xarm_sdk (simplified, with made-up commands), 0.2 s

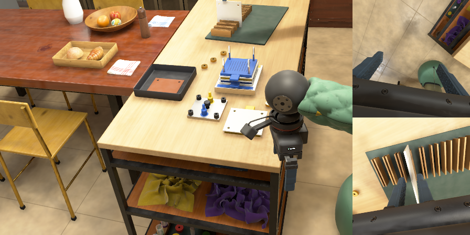R 694 -778 169, 0 0 -100, -45 -89 0, 24. L 692 557 262, 0 0 -100, 0 -100 0, 110. Base. Camera 859 1207 927, 8 -80 -60, -99 0 -13
right.set_servo_cartesian([694.0, -778.2, 168.9, -180.0, 0.3, -27.0])
right.set_gripper_position(184)
left.set_servo_cartesian([692.3, 557.4, 262.2, -179.9, 0.1, 0.0])
left.set_gripper_position(850)
base.move(0.0, 0.0, 0.0)

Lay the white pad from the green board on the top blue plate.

right.set_servo_cartesian([693.7, -777.5, 155.7, -179.9, 0.3, -27.0])
left.set_servo_cartesian([692.2, 557.5, 262.2, -180.0, 0.1, 0.0])
base.move(0.1, -0.1, 0.0)
